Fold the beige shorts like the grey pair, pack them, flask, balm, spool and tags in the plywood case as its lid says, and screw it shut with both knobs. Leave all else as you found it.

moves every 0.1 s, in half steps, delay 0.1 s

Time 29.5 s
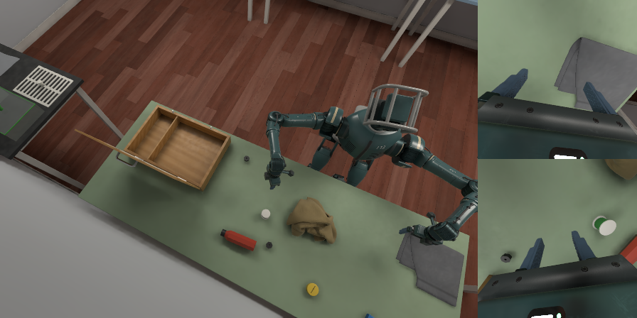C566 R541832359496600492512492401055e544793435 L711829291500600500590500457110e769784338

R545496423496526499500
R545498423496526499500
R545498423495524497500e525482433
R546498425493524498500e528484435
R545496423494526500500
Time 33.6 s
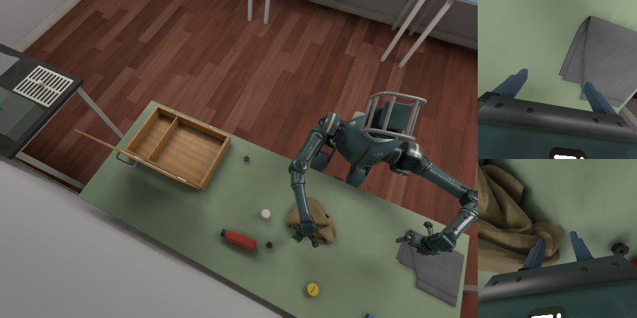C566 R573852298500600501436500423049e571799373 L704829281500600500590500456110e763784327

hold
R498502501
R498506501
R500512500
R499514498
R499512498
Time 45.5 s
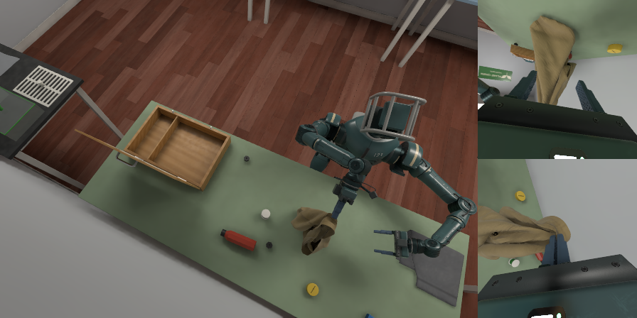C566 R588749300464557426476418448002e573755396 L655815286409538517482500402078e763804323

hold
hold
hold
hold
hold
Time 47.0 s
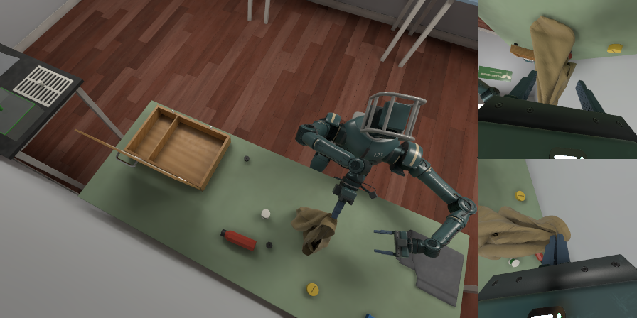C566 R588749300464557426475418448002e573755396 L655815286409538517482500402078e763804323

hold
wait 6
L489498499
L478498496501500502497
L465496494502502506500
L454496493502504506500
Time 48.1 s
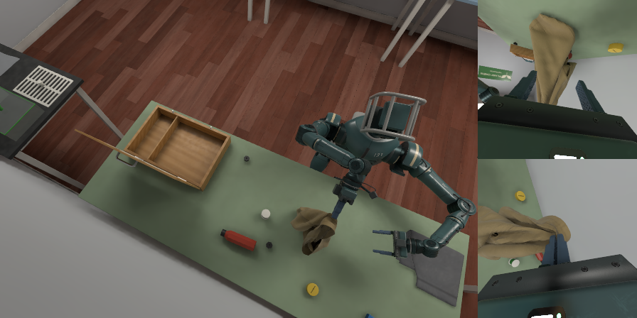C566 R588749300464557426476418448002e573755396 L652814285409537517482500402075e759804321

Re498500501 L445494492502502506500e454522474
L443494491502502508497
L442496489502502508500
L442494489500502508500e445522477
L440494489500502508500
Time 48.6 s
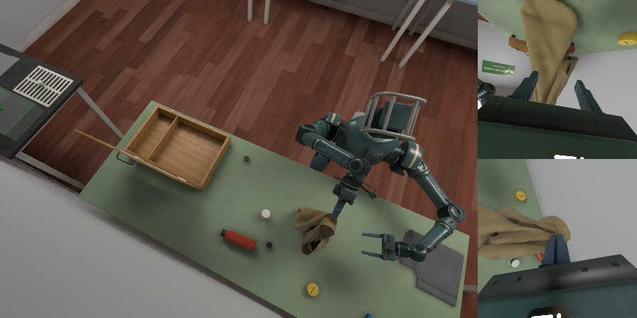C566 R588749300464557426475418448002e573755396 L636813282407530521479501402072e746810314

L440494489502502508496
L443492491502504508500e438516484
L443494491502504508500e438522488
L442496489502502508500
L442494489502502508497
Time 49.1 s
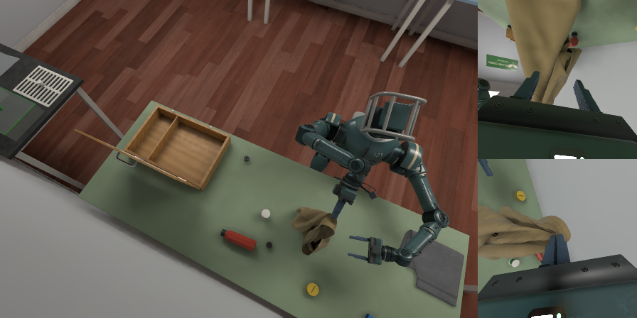C566 R588749300464557426476418448002e573755396 L620811280406523524475501403068e729814310

L445494492500502506500
L450496493500502506500
L462496493
L474498496501500504500
L487496498
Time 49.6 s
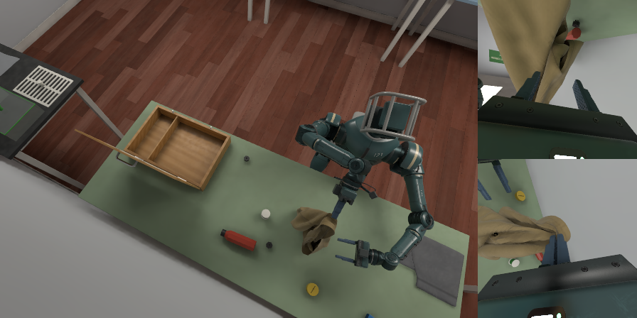C566 R588749300464557426475418448002e573755396 L607810277405518526473500404065e715815310

hold
hold
hold
L496502501
L488502502
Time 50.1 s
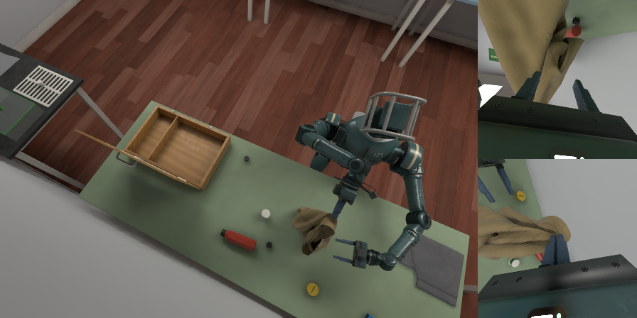C566 R588749300464557426476418448002e573755396 L605810277405517526473500404065e714815310

L480502504
L475502506
L471504507
L469504508
L469504508
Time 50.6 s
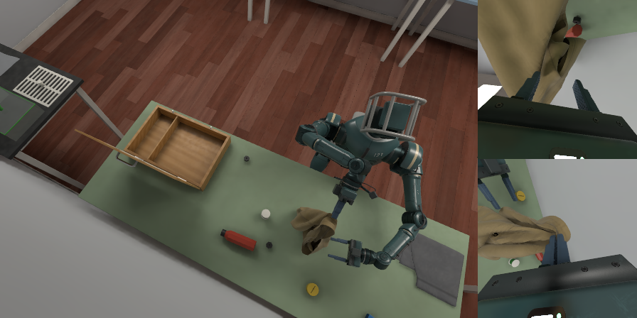C566 R588749300464557426475418448002e573755396 L598811279405517526473500404065e708816310

L469504508
L470504505
L473502506
L481502506
L487502504
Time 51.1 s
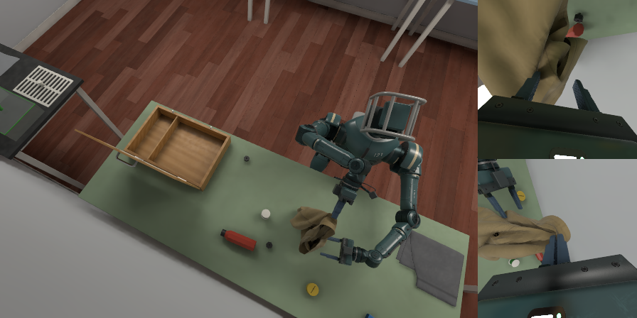C566 R587749300464557426475418448002e573755396 L591812280405517526473500404065e701815311

L492502500502500499500
hold
hold
hold
hold
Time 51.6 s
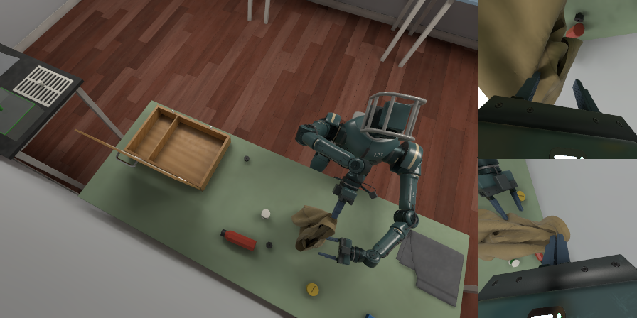C566 R588749300464557426476418448002e573755396 L590812280405517527473501404065e700815312

hold
hold
L500500500500500500460
L500500500500500500460
L501500502500500500460
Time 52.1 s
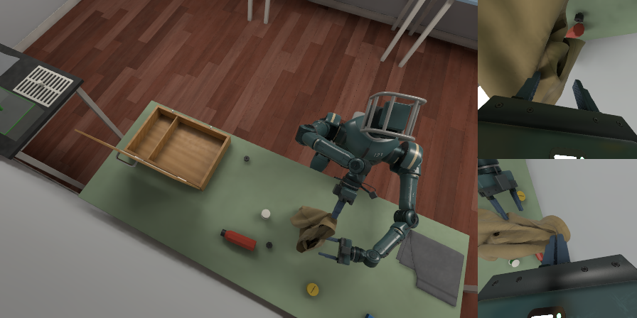C566 R588749300464557426476418448002e573755396 L590812280405517527473501404055e700815312

L501500502500500500460
L500500500500500500460
L500500500500500500463
hold
hold
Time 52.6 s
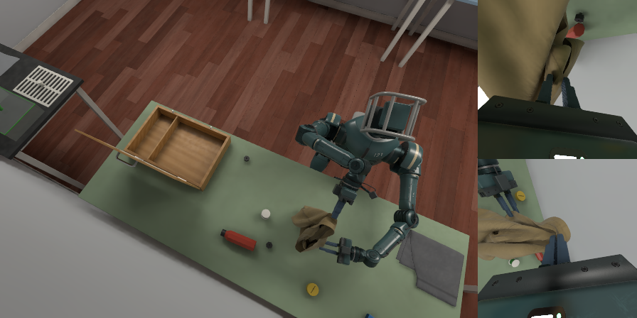C566 R588749300464557426475418448002e573755396 L590812281405517527473501404011e700815312

hold
hold
hold
hold
hold
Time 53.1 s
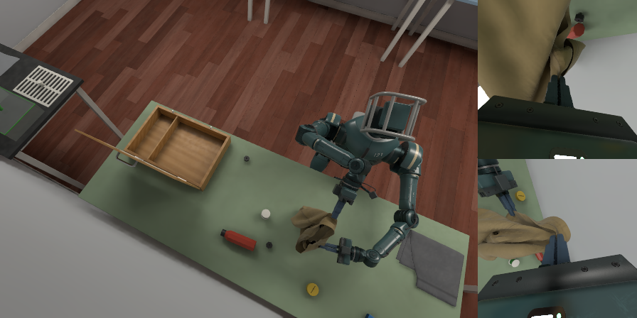C566 R588749300464557426475418448002e573755396 L590812281405517527473501404003e700815312

hold
hold
hold
hold
hold
hold
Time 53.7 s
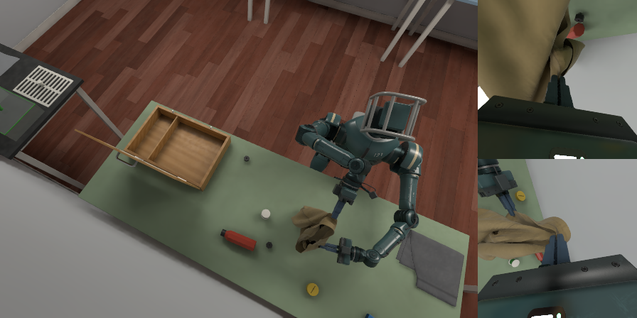C566 R588749300464557426475418448002e573755396 L590812281405517527473501404003e700815312

hold
hold
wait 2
R501502502 L512494498494502500500
R501508502499498498500 L529488497490502501500
R501514504501496496500 L544480495484502501500
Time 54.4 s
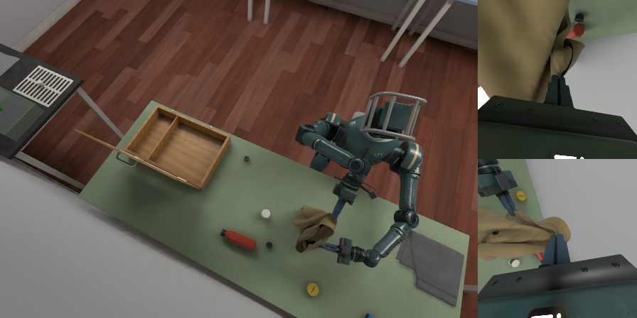C566 R588749300465557426475418448002e572756396 L592811280405518527472498404003e703815311

R502518506501494496500 L555474495479504500500e551484490
R502520508501494496500 L561466495475506501500e554478492
R503522510501494496500 L566464496473506502500
R503522510503494495500 L565464494473506502500
R503520510502494493500 L561462495473506502500
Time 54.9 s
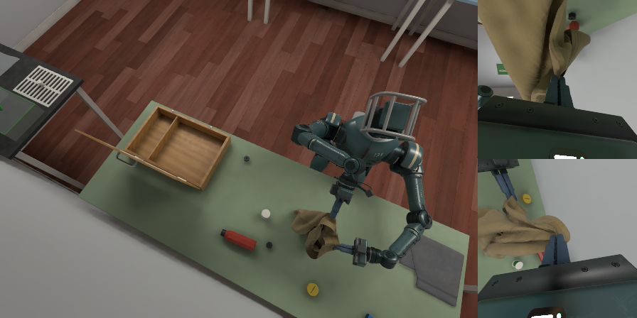C566 R588755302471559425475420446002e567759398 L608803279406523526469477408003e718811309

R503520510500494494500 L558462497471506503500
R503520510501494496500 L553462496471504503500
R504518511503494495500 L547460496473504502500
R502518512502494493500 L543456497473506502500e526474504
R502518512502494493500 L537458497473506502500e520472502
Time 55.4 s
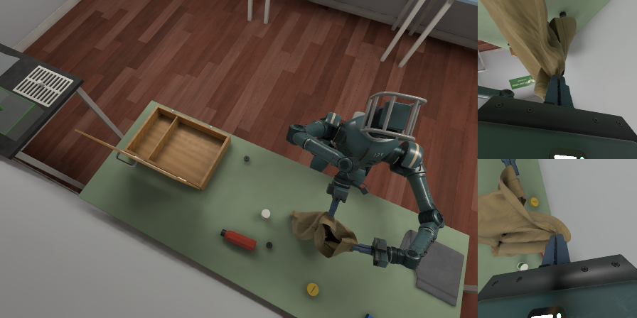C566 R589760305479562425473422443002e562763401 L622793278407528524466454418003e727806310

R502518512502494493500 L531456499475506501500e513470502
R506516513501496491500 L528454502477506501500e509474503
R505516515502496487500 L525454505479504498500
R507516515504496486500 L524452509479506498500
R507516517504496486500 L523450514479506500500
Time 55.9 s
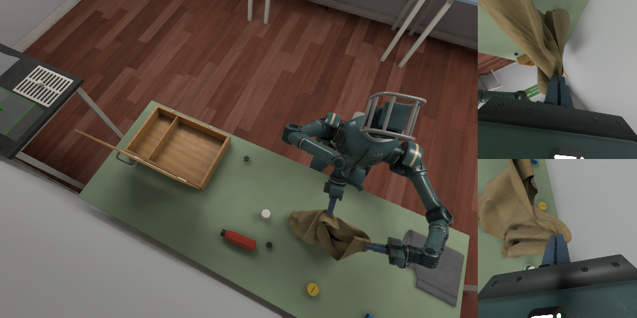C566 R590765308489565425468426440002e558767403 L631780278408533522461437433003e730798310

R512516517504496486500 L522450518481506500500
R512516517503496484500 L522450523480506498500
R512516517503496484500 L522448529479506498500
R512514519504498486500 L520446531479506500500e513466508
R515514521504496486500 L521444533481506500500
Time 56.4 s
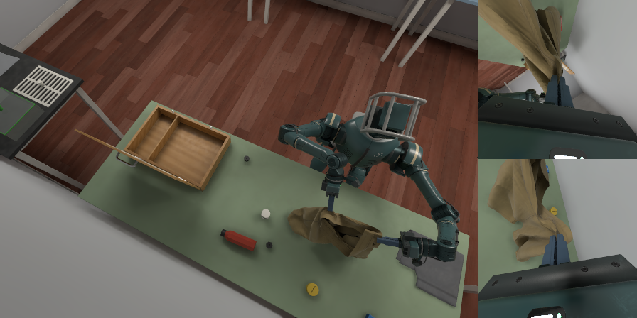C566 R593769313501568427461433437002e554770406 L637766284410538520457426449003e732790312

R515514521504496486500 L520442538481506500500
R515514522506496486500 L517442541479506500500
R517512522504496486500 L516440543479506500500
R517512522503496484500 L512438546480506498500
R518512524503496484500 L511440547480506498500
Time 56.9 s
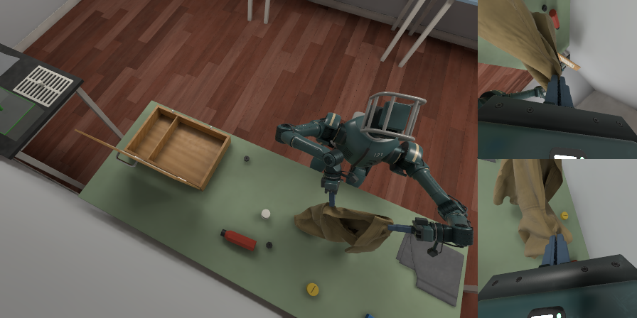C566 R597773319513570430455441433002e550774408 L642750295411542517454418466003e732781315

R517510522504496486500 L508442546481506500500e497458516
R517510520505498488500 L509446541484506501500e499458517
R514508517503498491500 L506456534487504500500e493468513
R508506512502498493500 L503470524492502500500e492478509
L502482512496502501500
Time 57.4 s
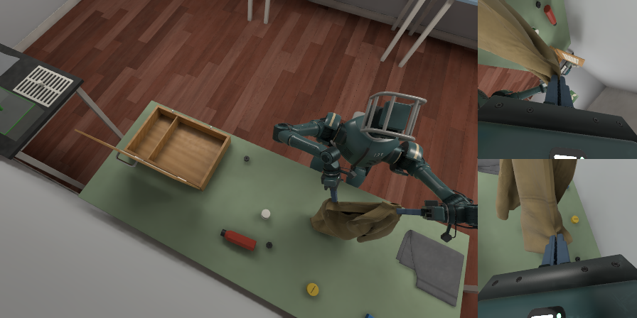C566 R602775324523570432450449430002e548777411 L643737306412546515452415481003e731772319

hold
R500500500
hold
hold
hold
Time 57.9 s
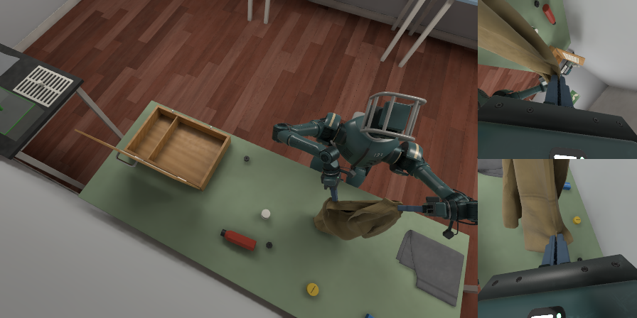C566 R602776324524570433450449430002e548777411 L643735307412546515452414482003e731771319

hold
hold
hold
hold
hold
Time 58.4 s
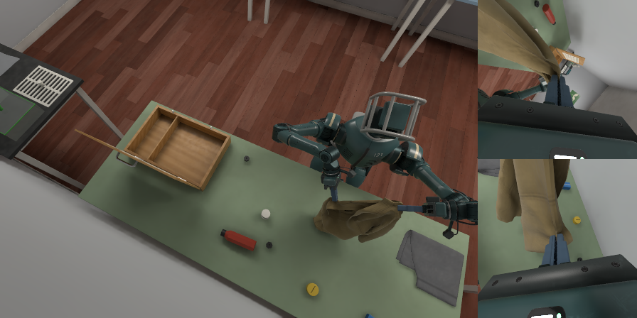C566 R602776324524570433450449430002e548777411 L643736307412546515452414482003e731771319

hold
hold
hold
hold
hold
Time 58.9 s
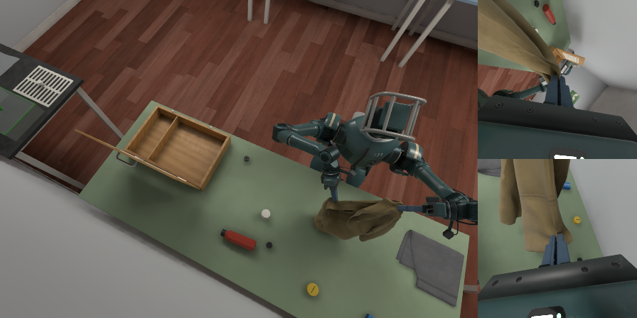C566 R602776324524570433450449430002e548777411 L643736307412546515452414482003e731771319

hold
hold
hold
hold
hold
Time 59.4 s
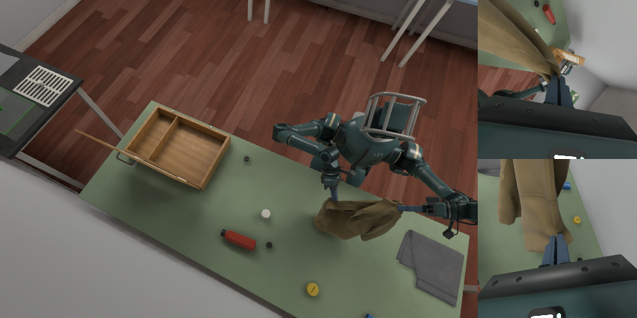C566 R602776324524570433450449430002e548777411 L643736307412546515452414482003e731771319

hold
hold
hold
hold
hold
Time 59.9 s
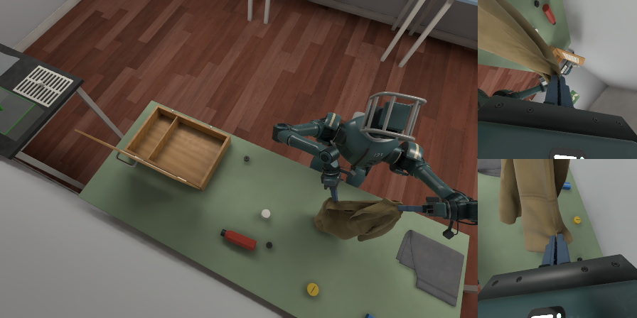C566 R602776324524570433450449430002e548777411 L643736307412546515452414482003e731771319

hold
hold
hold
hold
hold
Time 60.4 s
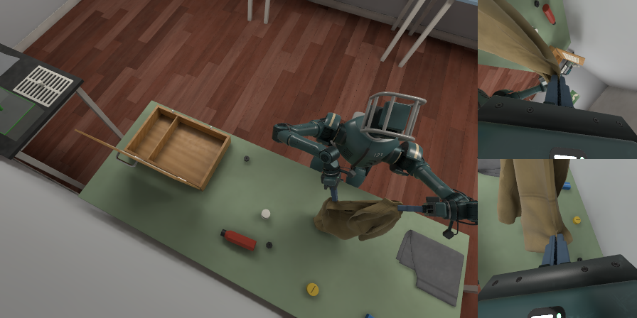C566 R602776324524570433450449430002e548777411 L643736307412546515452414482003e731771319

hold
hold
hold
hold
hold
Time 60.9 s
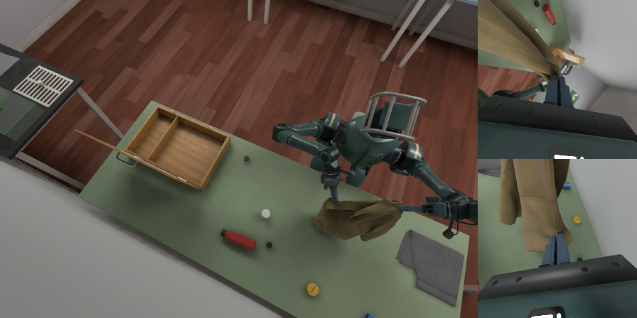C566 R602776324524570433450449430002e548777411 L643736307412546515452414482003e731771319

hold
hold
hold
hold
hold
